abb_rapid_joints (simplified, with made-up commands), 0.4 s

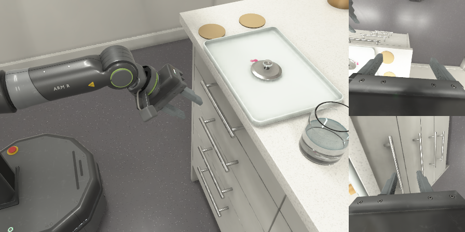R joints 3 15 87 12 -47 -84, 553 -341 218, 68 -3 -73, -73 7 -68, 45. L joints 62 -22 54 -5 -113 30, 595 -81 457, 0 0 -100, 0 100 0, 110. Torso joints 849. Camera 380 -830 761, 18 65 -74, 95 -30 -3
T_ROB_R: MoveAbsJ [2.8,15.2,87.4,12.5,-47.2,-84.0], v10, fine, tool0;
T_ROB_R: g_MoveTo 45.2;
T_ROB_L: MoveAbsJ [61.8,-22.1,54.2,-4.6,-112.9,30.1], v10, fine, tool0;
T_ROB_L: g_MoveTo 110.0;
Set_torso [849.2];

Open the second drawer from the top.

T_ROB_R: MoveAbsJ [3.9,14.7,82.8,15.1,-41.5,-91.1], v50, fine, tool0;
T_ROB_L: MoveAbsJ [61.8,-22.2,54.3,-4.6,-113.0,30.0], v10, fine, tool0;
